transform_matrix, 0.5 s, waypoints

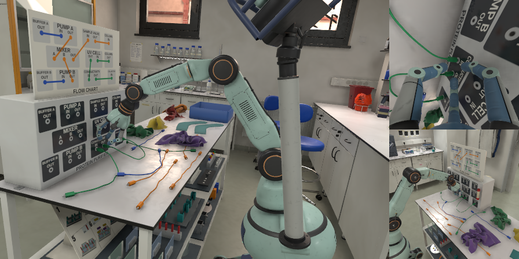R 644 46 116, 54 3 -84, 83 -18 53, 32, tips 0 -23 147, 21 12 147, -21 12 147. Base. Camera 10 928 455, 27 -93 -25, -95 -29 8
matrix: 0.132 0.830 0.541 0.644 0.984 -0.178 0.032 0.046 0.123 0.528 -0.840 0.116; gripper: 0.032; thumb: 0.000 -0.023 0.147; index: 0.021 0.012 0.147; middle: -0.021 0.012 0.147
base: 0.000 0.000 0.000

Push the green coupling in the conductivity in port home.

matrix: 0.296 0.512 0.806 0.630 0.823 -0.565 0.057 0.044 0.485 0.646 -0.589 0.119; index: 0.022 0.012 0.147; middle: -0.020 0.012 0.147
